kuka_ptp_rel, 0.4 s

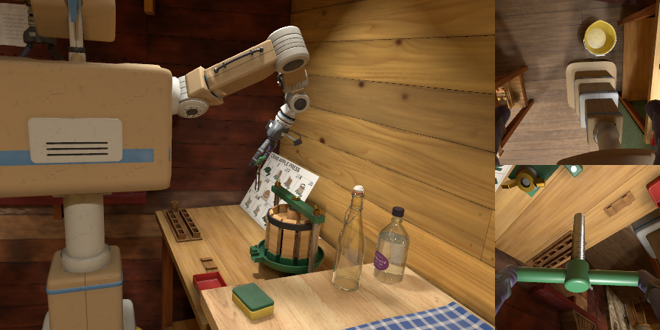R joints 48 137 -75 114 -44 44 -52, 130 -547 1160, 32 34 -88, -74 67 -1, 110, tips 0 -64 147, 0 63 147. L joints 157 -9 -147 71 -48 83 -104, 391 123 1392, 0 0 -100, 0 -100 0, 126, tips 0 75 146, 0 -74 147. Torso joints 659. Base. Camera -1060 -61 1476, 91 -34 -25, -33 -94 6

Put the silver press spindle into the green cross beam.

R: PTP_REL {A1 -15.35, A2 0.12, A3 -8.33, A4 -21.91, A5 0.79, A6 21.10, A7 -28.97}
R: GRIP(95.1)
